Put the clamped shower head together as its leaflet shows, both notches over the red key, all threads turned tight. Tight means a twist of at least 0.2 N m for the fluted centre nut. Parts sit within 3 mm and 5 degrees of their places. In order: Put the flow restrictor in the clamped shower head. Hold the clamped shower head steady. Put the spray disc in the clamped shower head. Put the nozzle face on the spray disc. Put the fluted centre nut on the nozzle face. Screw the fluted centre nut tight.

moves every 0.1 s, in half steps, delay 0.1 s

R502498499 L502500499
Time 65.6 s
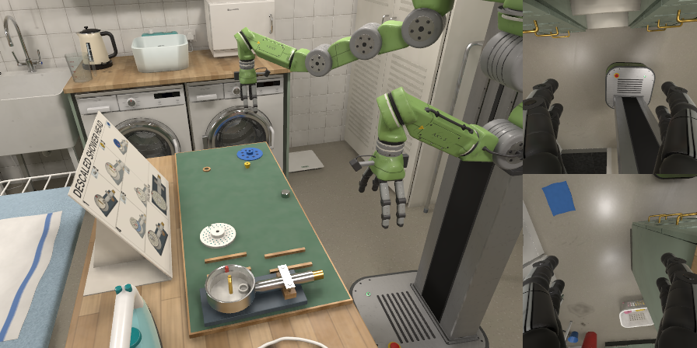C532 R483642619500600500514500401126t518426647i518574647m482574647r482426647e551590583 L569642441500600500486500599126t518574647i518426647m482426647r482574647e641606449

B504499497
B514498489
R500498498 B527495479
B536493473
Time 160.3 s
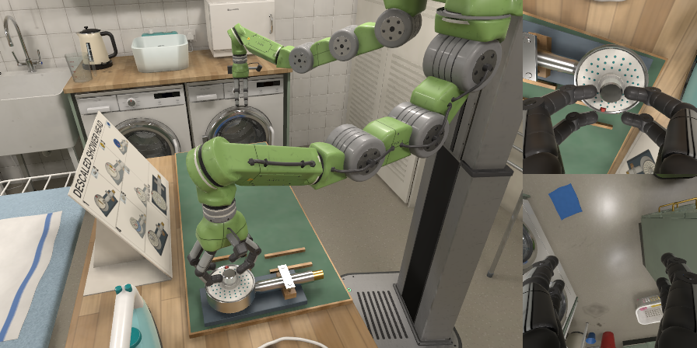C532 R475642640500600500502500400126t518426647i518574647m482574647r482426647e538590596 L476642387501600500417501444029t518523630i518477630m482478630r482522630e544594421

L495500485500386502500
L500500484500386500500
L502498482500384500500
L506498483500384502500
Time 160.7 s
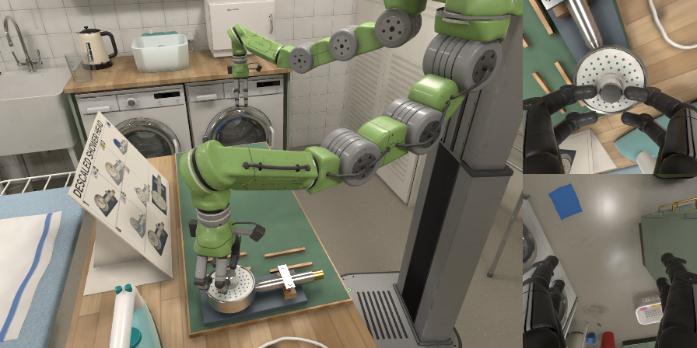C532 R475642640500600500502500400126t518426647i518574647m482574647r482426647e538590596 L474642384501600500491500400029t518523630i518477630m482478630r482522630e541595419

L510498484500384502500
L514498485500384500500
L515498487500384500500
L517498490500384500500
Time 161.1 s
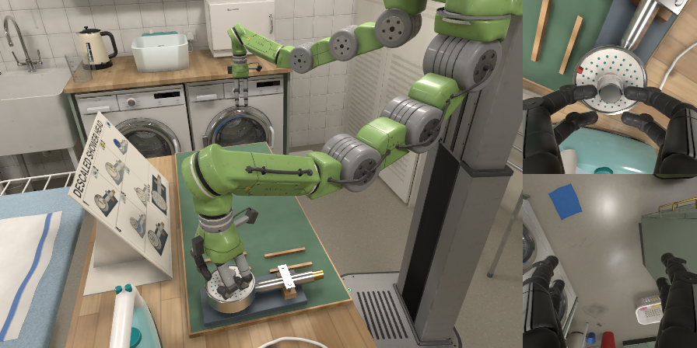C532 R475642640500600500502500400126t518426647i518574647m482574647r482426647e538590596 L476642380500600500571500430029t518523630i518477630m482478630r482522630e541597417

L519498496500384500500
L521498499500386500500
L520498503500386500500t500495500i500505500m500505500r500495500
L519500507500384500500
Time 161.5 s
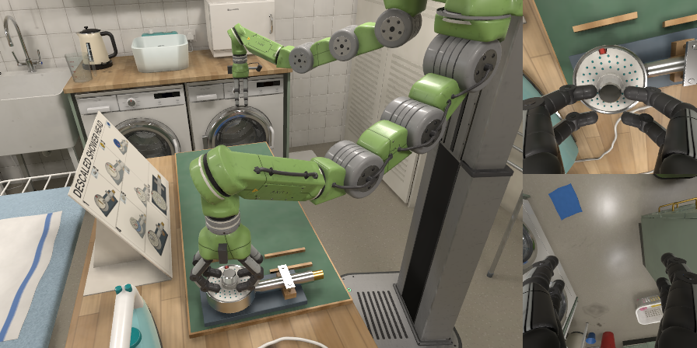C532 R475642640500600500502500400126t518426647i518574647m482574647r482426647e538590596 L479642379500600500599500511029t518523630i518477630m482478630r482522630e543601416

L518500510502384500500i500505500
L515498514502386500500t500502500i500499500m500505500r500495500
L513498513500398500500i500499500
L510498511500422500500m500505500r500496500
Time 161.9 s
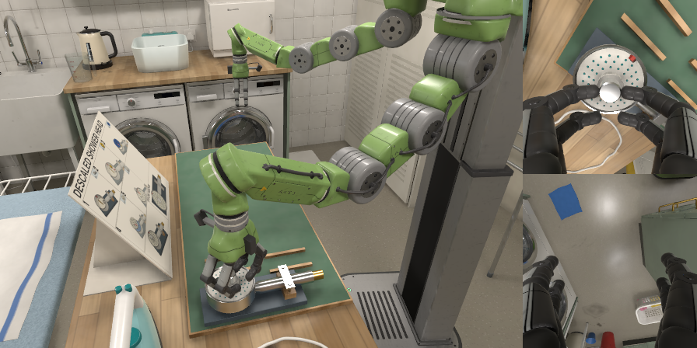C532 R475642640500600500502500400126t518426647i518574647m482574647r482426647e538590596 L482642381499600500554500584024t518520631i518480631m482483630r482517630e545605417

L506500508500452498500m500505500r500495500
L503498505500478498500m500505500
Lm500505500r500495500
Lm500505500r500495500
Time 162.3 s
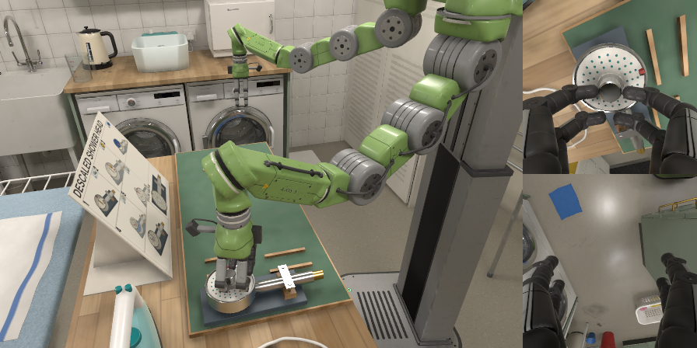C532 R475642640500600500502500400126t518426647i518574647m482574647r482426647e538590596 L483642382500600500516500599026t518522631i518479631m482489630r482512630e546607418

Lm500505500r500495500
Lm500504500r500495500
Lt500493498i500507497m500505497r500495497
Lt500487495i500516492m500513491r500487491
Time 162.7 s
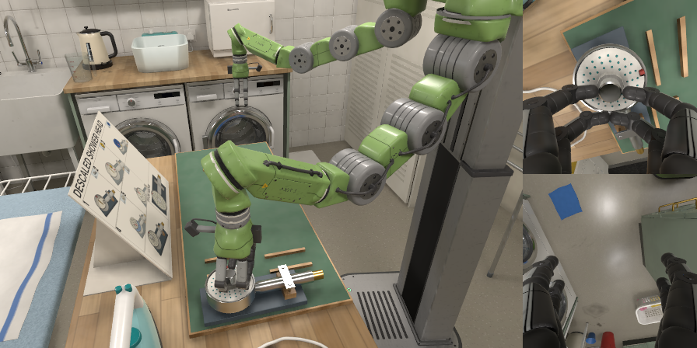C532 R475642640500600500502500400126t518426647i518574647m482574647r482426647e538590596 L483642382500600500516500599026t518522631i518479631m482494631r482507631e546606418

Lt501483491i500523486m500520484r500480484
L505498497500514502500t501484491i500523486m500521484
L501498494500538502500t500484491i500524486r500479484
L498498489500566500500r500480485
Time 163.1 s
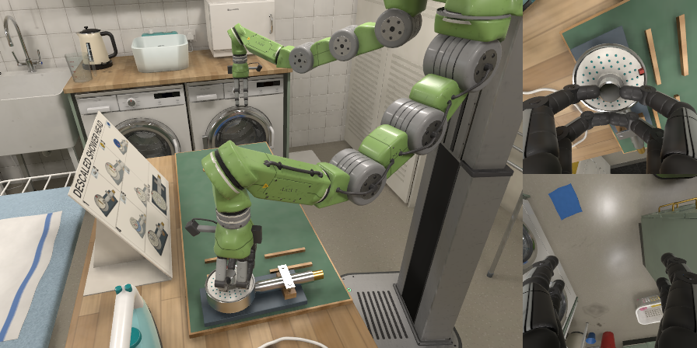C532 R475642640500600500502500400126t518426647i518574647m482574647r482426647e538590596 L483642382500600500520500598020t519517630i518481630m482495629r482505629e546607418

L495498486500594500500
L493498486500610500500
L490498489500614500500
L487500493500616500500
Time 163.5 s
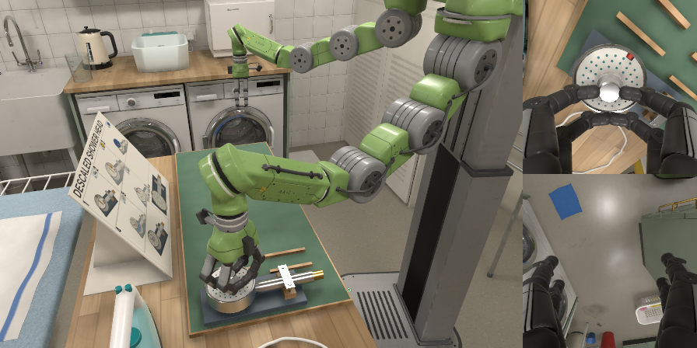C532 R475642640500600500502500400126t518426647i518574647m482574647r482426647e538590596 L481642380500600500576500565020t518517630i518481631m482495629r482505629e545604417

L485500494500616500500
L485498501500616500500
L486498505500616502500
L488500507500616502500
